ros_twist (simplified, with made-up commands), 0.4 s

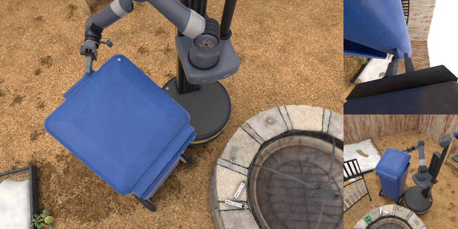R 72 -566 633, 91 -34 -25, 31 13 94, 20. Camera 781 -336 1555, -40 8 -91, 26 97 -3

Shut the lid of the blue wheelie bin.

twist: {linear: {x: -0.046, y: -0.030, z: -0.227}, angular: {x: 0.19, y: -0.38, z: 0.00}}
gripper: {position: 0.020}
